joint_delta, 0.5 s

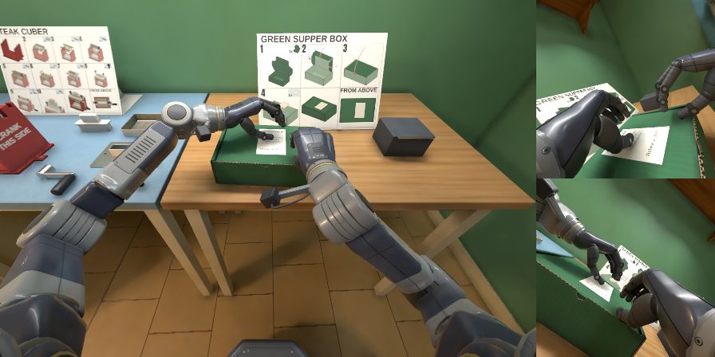R joints 28 46 -64 127 -11 -81 45, 514 -68 960, 72 8 -69, 69 8 72, 17, tips 15 31 124, 21 63 125, 4 63 125, -12 64 122, -28 66 109. L joints 31 73 -65 70 130 -46 -48, 598 -20 968, 9 -74 -66, -37 59 -71, 29, tips 9 -25 124, 21 -69 125, 4 -69 125, -13 -70 122, -27 -72 109. Torso joints 407. Base. Head 0 45. Camera 113 0 1271, 71 0 -71, 0 -100 0

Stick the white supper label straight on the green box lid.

R501497497497498503501510t500490502r500500500l500499501 L550484473591479530541514t508513502i500500500m500499500r500500500l500500500 B500500500
